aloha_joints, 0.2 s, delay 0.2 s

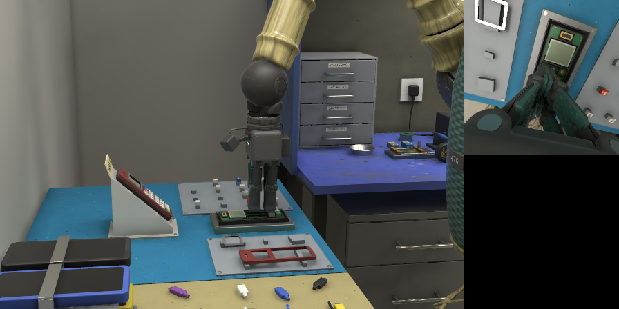R joints 150 -1 23 125 -22 -28 38, 566 -39 47, 1 0 -100, 3 -100 0, 0. Torso joints 525. Camera 754 1124 440, -11 -96 -25, -99 11 0
[2.624, -0.024, 0.400, 2.181, -0.379, -0.495, 0.667, 0.00, 0.525]

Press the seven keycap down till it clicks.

[2.612, -0.033, 0.395, 2.183, -0.380, -0.478, 0.669, 0.00, 0.525]
